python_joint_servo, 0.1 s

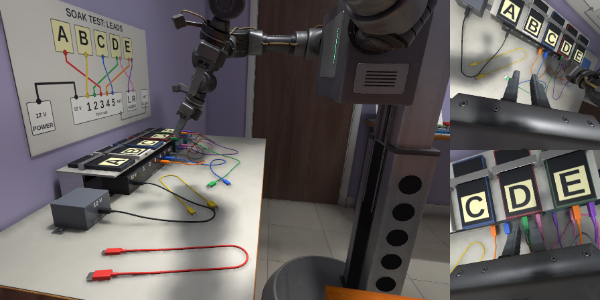R joints 92 0 -110 80 -66 -24 -10, 635 -13 113, 50 0 -87, -1 -100 0, 17. L joints 115 46 -99 132 -71 -7 9, 500 228 287, 43 -20 -88, 14 -95 29, 21. Torso joints 732. Base. Camera 314 873 321, 15 -95 -29, -99 -16 2
right.servo_j([1.614, -0.005, -1.917, 1.394, -1.150, -0.416, -0.167])
right.gripper.move(0.017)
left.servo_j([2.004, 0.809, -1.735, 2.308, -1.242, -0.118, 0.152])
left.gripper.move(0.021)
torso.move(0.732)
base.move(0.000, 0.000, 0.000)

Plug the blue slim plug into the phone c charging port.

right.servo_j([1.682, 0.032, -1.863, 1.506, -1.223, -0.383, -0.090])
left.servo_j([2.079, 0.609, -1.936, 2.355, -1.245, -0.245, 0.598])
torso.move(0.733)
